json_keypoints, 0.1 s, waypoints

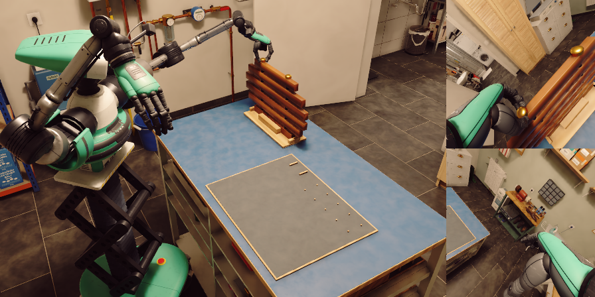R 430 -321 594, 0 0 -100, 88 -48 0, 96, tips 15 -12 123, 21 106 124, 4 106 125, -13 107 122, -28 104 102. L 480 671 317, 0 2 -100, -87 -50 -1, 18, tips 16 -32 124, 23 -64 125, 7 -65 125, -10 -41 61, -21 -40 55. Base. Camera 852 -1064 1096, -26 77 -58, 96 29 -5
{"right": {"points": [430.2, -321.9, 713.9, 379.1, -293.7, 594.1, 480.9, -349.3, 593.7], "thumb": [15.0, -12.0, 123.1], "index": [21.1, 105.6, 124.2], "middle": [4.0, 106.3, 125.3], "ring": [-12.5, 106.7, 121.6], "little": [-28.1, 104.4, 102.2]}, "left": {"points": [480.4, 668.7, 436.8, 463.5, 661.5, 316.7, 496.5, 680.5, 317.0], "thumb": [15.9, -31.6, 124.2], "index": [23.1, -64.1, 124.9], "middle": [6.5, -65.1, 125.0], "ring": [-10.1, -40.6, 60.5], "little": [-20.8, -40.2, 54.7]}, "base": [0.0, 0.0, 0.000]}

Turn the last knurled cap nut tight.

{"right": {"points": [430.4, -321.9, 713.5, 379.1, -293.6, 593.8, 481.0, -349.0, 593.2]}, "left": {"points": [479.7, 670.0, 436.9, 468.7, 670.9, 316.9, 492.0, 673.2, 317.0], "thumb": [15.4, -38.0, 122.5], "index": [22.6, -61.5, 124.0], "middle": [6.5, -60.9, 123.7], "ring": [-10.2, -40.6, 59.3], "little": [-20.5, -40.2, 54.0]}, "base": [-0.2, 0.2, 0.000]}
